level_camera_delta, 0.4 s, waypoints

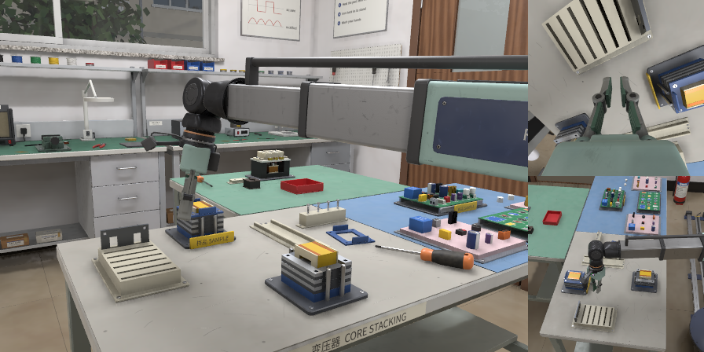R -154 235 834, -19 98 -8, -15 5 99, 14. Base. Camera 343, 0 19 98, 100 -2 0

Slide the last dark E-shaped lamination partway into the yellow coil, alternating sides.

R376511514503454508500 B500500500
